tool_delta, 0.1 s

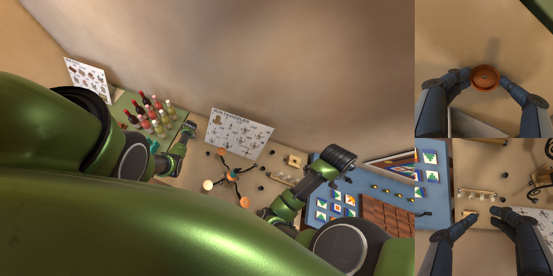R 509 687 128, -3 100 1, -98 -3 18, 22, tips 0 -20 146, 12 19 146, -12 19 146. L -121 1010 505, 1 100 -3, -13 3 99, 49, tips 0 36 145, 12 -30 147, -12 -30 147. Base. Camera 1828, 0 91 42, 100 0 0

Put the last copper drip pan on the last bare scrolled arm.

R500500500500500500501t500499500i500500500m500500500 L500500501500500500484t500486497i500511498m500511498 B500500500
